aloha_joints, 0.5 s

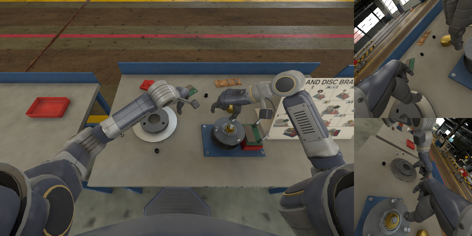R joints 66 53 -70 107 82 -84 -34, 425 -184 180, 0 5 -100, 42 91 5, 40, tips 15 9 124, 15 84 125, 6 43 74, -10 41 66, -21 40 59. L joints 20 47 -70 97 24 -74 38, 504 -29 130, 4 -8 -100, -91 41 -7, 36, tips 15 -11 124, 15 -82 125, 6 -43 75, -10 -40 66, -22 -39 59. Torso joints 626. Base. Head 0 57. Camera 104 -1 653, 54 0 -84, 0 -100 0
[0.343, 0.820, -1.222, 1.690, 0.426, -1.296, 0.660, 0.38, 0.015, -0.011, 0.124, 0.015, -0.082, 0.125, 0.006, -0.043, 0.075, -0.010, -0.040, 0.066, -0.022, -0.039, 0.059, 1.160, 0.931, -1.220, 1.867, 1.425, -1.472, -0.596, 0.42, 0.015, 0.009, 0.124, 0.015, 0.084, 0.125, 0.006, 0.043, 0.074, -0.010, 0.041, 0.066, -0.021, 0.040, 0.059, 0.626, 0.000, 0.000, 0.000, 0.002, 0.999]

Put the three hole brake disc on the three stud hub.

[1.023, 0.769, -1.439, 1.674, 1.175, -1.031, -0.539, 0.36, 0.015, -0.012, 0.124, 0.015, -0.081, 0.125, 0.006, -0.043, 0.074, -0.010, -0.040, 0.066, -0.021, -0.039, 0.059, 0.604, 1.000, -1.182, 1.427, 1.585, -1.384, -0.975, 0.34, 0.015, 0.012, 0.124, 0.015, 0.081, 0.126, 0.006, 0.044, 0.073, -0.010, 0.040, 0.066, -0.022, 0.039, 0.060, 0.626, 0.000, 0.000, 0.000, 0.001, 0.999]
